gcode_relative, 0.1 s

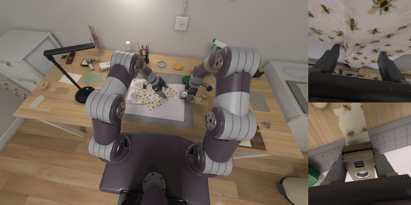R 458 -181 40, 0 -2 -100, -99 17 0, 56. L 482 -16 22, -2 -60 -80, 100 -4 0, 83. Base. Camera 6 8 684, 49 6 -87, 13 -99 0

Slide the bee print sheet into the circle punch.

T1 G91 G1 X0.0 Y0.0 Z0.0 A0.0 B0.0 C0.0 S45.9
T2 G91 G1 X0.0 Y0.0 Z0.0 A0.0 B0.0 C0.0 S82.0
